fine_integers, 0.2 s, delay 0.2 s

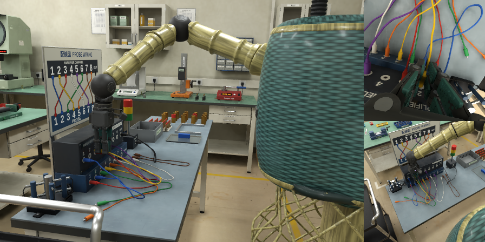R 741 17 149, 4 0 -100, -3 100 0, 11. Base. Camera 256 945 492, 19 -95 -22, -98 -21 3
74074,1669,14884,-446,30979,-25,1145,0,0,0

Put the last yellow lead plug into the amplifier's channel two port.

74620,2193,12932,-516,30902,103,0,5,0,-1
